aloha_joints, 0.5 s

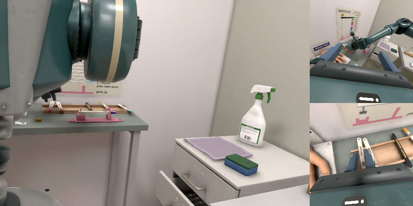R joints 93 11 -122 77 -137 61 88, 652 -87 52, 74 -18 -64, -3 -97 24, 21. L joints 17 21 5 136 -106 76 -14, 416 115 272, 53 -83 -18, -84 -54 4, 110. Torso joints 351. Camera -452 -138 318, 91 -34 -22, -32 -94 13
[0.305, 0.363, 0.091, 2.381, -1.859, 1.330, -0.241, 1.00, 1.623, 0.198, -2.127, 1.349, -2.388, 1.069, 1.534, 0.19, 0.351]

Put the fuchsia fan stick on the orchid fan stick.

[0.305, 0.363, 0.091, 2.382, -1.859, 1.330, -0.240, 1.00, 1.561, 0.131, -2.106, 1.096, -2.335, 0.955, 1.394, 0.19, 0.351]
